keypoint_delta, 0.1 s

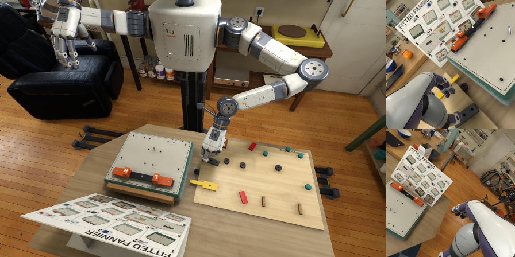R -370 321 571, 0 100 0, -21 0 -98, 96, tips 15 -12 123, 21 106 124, 4 106 125, -13 107 122, -28 104 102. L 61 674 403, 0 100 0, 47 0 88, 38, tips 15 -20 124, 24 -73 125, 6 -74 125, -9 -40 66, -21 -39 60. Base. Camera 772, 0 78 62, 100 1 0

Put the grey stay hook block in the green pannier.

R500500500 L517526504497499506501499494t500500500i500500500m500500500r500500500l500500500 B500500500
